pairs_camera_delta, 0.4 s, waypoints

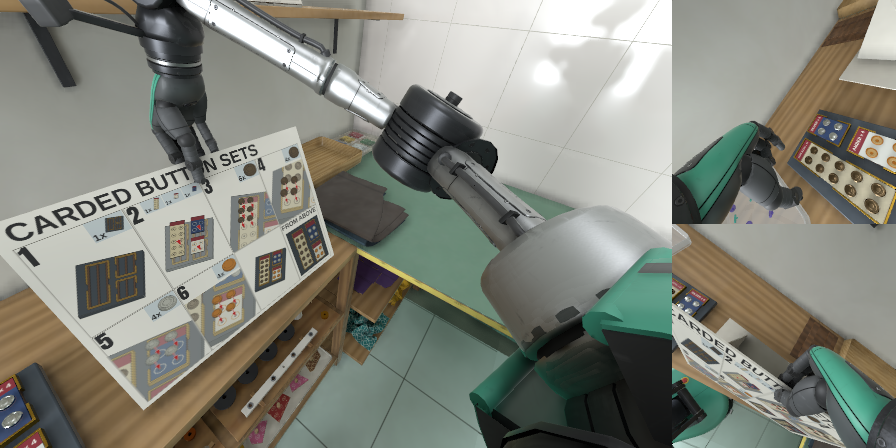R -210 -73 397, 30 91 30, -72 1 69, 0, tips 15 40 124, 21 52 126, 4 52 124, -12 52 120, -28 49 109. L -519 248 199, -6 76 64, 44 60 -67, 40, tips 15 -9 125, 15 -84 125, 7 -43 74, -10 -40 66, -21 -39 60. Base. Head -32 34. Camera 511, 6 -77 -64

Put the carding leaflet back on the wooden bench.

R: position x=-36 y=+25 z=-21 rotation rx=+0.4 ry=-4.1 rz=-3.4 grip=+1 thumb thumb_x=+6 thumb_y=+40 thumb_z=-25 index index_x=-3 index_y=-28 index_z=-15 middle middle_x=+1 middle_y=-7 middle_z=-3 ring ring_x=+0 ring_y=-1 ring_z=-1 little little_x=+1 little_y=-1 little_z=-1 | L: position x=+0 y=+0 z=+0 grip=+1 thumb thumb_x=+0 thumb_y=+0 thumb_z=+0 index index_x=+0 index_y=+0 index_z=+0 middle middle_x=+0 middle_y=+0 middle_z=+0 ring ring_x=+0 ring_y=+0 ring_z=+0 little little_x=+0 little_y=+0 little_z=+0
